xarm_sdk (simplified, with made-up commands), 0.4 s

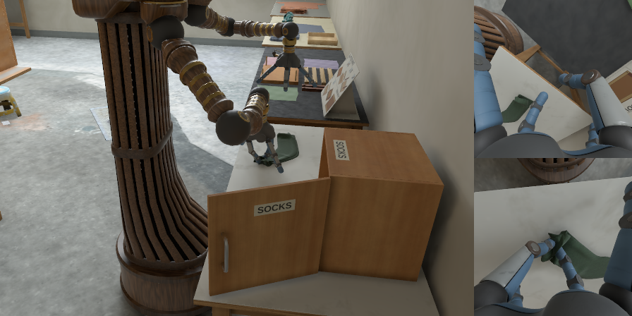R 426 -95 820, 6 5 -100, 77 63 8, 4, tips 0 -7 181, 146 0 157, 0 16 180, -142 0 161. L 514 433 979, 0 0 -100, 5 100 0, 40, tips 0 30 179, 146 0 158, 0 -29 179, -145 0 158. Base. Camera 505 -1691 1655, -10 88 -46, 99 12 2
right.set_servo_cartesian([426.4, -94.7, 820.5, 175.7, 0.0, 129.2])
right.set_gripper_position(15)
right.move_thumb(0.0, -7.4, 180.7)
right.move_index(145.7, 0.0, 157.1)
right.move_middle(0.0, 15.7, 179.6)
right.move_ring(-142.2, 0.0, 161.0)
left.set_servo_cartesian([513.7, 433.5, 979.1, -180.0, 0.0, 176.9])
left.set_gripper_position(173)
left.move_thumb(0.0, 30.0, 179.0)
left.move_index(145.8, 0.0, 157.6)
left.move_middle(-0.2, -29.4, 179.0)
left.move_ring(-145.5, 0.0, 157.7)
base.move(0.0, 0.0, 0.0)

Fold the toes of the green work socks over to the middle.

right.set_servo_cartesian([428.0, -93.9, 818.3, 175.7, 0.0, 129.2])
right.set_gripper_position(0)
right.move_thumb(0.0, 19.7, 160.3)
right.move_index(136.2, 0.0, 164.7)
right.move_middle(0.0, -24.0, 151.5)
right.move_ring(-133.9, 0.0, 167.9)
left.set_servo_cartesian([514.2, 433.5, 978.8, -180.0, -0.1, 176.9])
left.set_gripper_position(172)
left.move_thumb(0.0, 30.1, 179.1)
left.move_index(145.6, 0.0, 157.7)
left.move_middle(-0.2, -29.9, 179.1)
left.move_ring(-145.8, 0.0, 157.4)
